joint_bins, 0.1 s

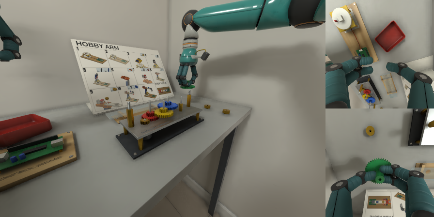R joints 96 73 -59 83 89 -95 -77, 582 -336 866, 0 -2 -100, -32 95 -1, 5, tips 0 -15 129, 12 8 130, -12 7 130. L joints 126 67 -81 102 -73 91 57, 507 159 952, 0 0 -100, 100 -9 0, 26, tips 0 22 129, 12 -21 131, -12 -21 131. Torso joints 374. Base. Camera 179 -38 938, 86 -38 -34, -40 -91 0

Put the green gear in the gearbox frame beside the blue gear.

128 131 131 144 131 126 112 0 128 128 128 128 128 128 128 128 128 128 128 128 128 128 128 128 53 128 128 128 128 128 128 128 128 128 128 128 128 128
